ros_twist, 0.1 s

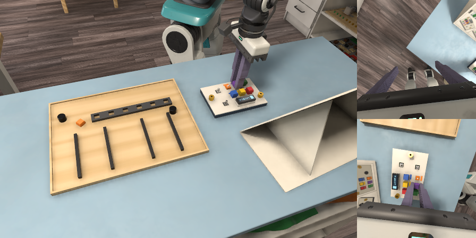R 271 -414 40, 0 0 -100, -68 73 0, 17. L 441 0 234, 0 0 -100, 0 -100 0, 128. Base. Camera 342 -1037 552, -25 60 -76, 91 41 3

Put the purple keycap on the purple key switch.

right_twist: {linear: {x: 0.000, y: 0.000, z: 0.000}, angular: {x: 0.00, y: 0.00, z: 0.00}}
right_gripper: {position: 0.000}
left_twist: {linear: {x: 0.000, y: 0.000, z: 0.000}, angular: {x: 0.00, y: 0.00, z: 0.00}}
left_gripper: {position: 0.128}
cmd_vel: {linear: {x: 0.000, y: 0.000}, angular: {z: 0.00}}
